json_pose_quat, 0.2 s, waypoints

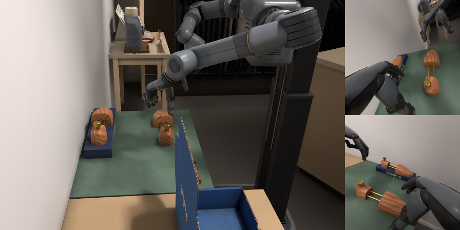R 408 -2 142, -4 42 -91, 100 8 0, 94, tips 17 -8 123, 29 102 125, 6 102 124, -17 101 122. L 468 272 183, -1 0 -100, -72 69 0, 79, tips 17 1 123, 28 -95 125, 6 -94 124, -13 -40 66. Base. Camera 474 1337 703, -4 -89 -46, -100 4 2
{"right": {"position": [0.408, -0.002, 0.142], "rotation": [0.160, -0.660, -0.719, -0.147], "gripper": 0.094, "thumb": [0.017, -0.008, 0.123], "index": [0.029, 0.102, 0.125], "middle": [0.006, 0.102, 0.124], "ring": [-0.017, 0.101, 0.122]}, "left": {"position": [0.468, 0.272, 0.183], "rotation": [0.002, 0.392, -0.920, -0.001], "gripper": 0.079, "thumb": [0.017, 0.001, 0.123], "index": [0.028, -0.095, 0.125], "middle": [0.006, -0.094, 0.124], "ring": [-0.013, -0.040, 0.066]}, "base": [0.000, 0.000, 0.000]}

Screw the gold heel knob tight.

{"right": {"position": [0.402, -0.008, 0.147], "rotation": [0.161, -0.660, -0.719, -0.145], "middle": [0.006, 0.103, 0.124], "ring": [-0.018, 0.101, 0.122]}, "left": {"position": [0.468, 0.273, 0.183], "rotation": [0.002, 0.391, -0.920, -0.001], "middle": [0.006, -0.095, 0.124], "ring": [-0.013, -0.041, 0.066]}}
